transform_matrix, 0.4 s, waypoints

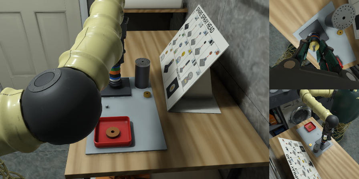R 643 243 141, 0 1 -100, 61 -79 -1, 28. Camera 644 -502 540, 8 80 -59, 100 -9 2
matrix: 0.793 0.610 -0.003 0.643 0.610 -0.793 0.007 0.243 0.001 -0.007 -1.000 0.141; gripper: 0.028

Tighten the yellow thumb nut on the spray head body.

matrix: 0.990 0.141 0.000 0.643 0.141 -0.990 0.008 0.243 0.001 -0.007 -1.000 0.141; gripper: 0.020
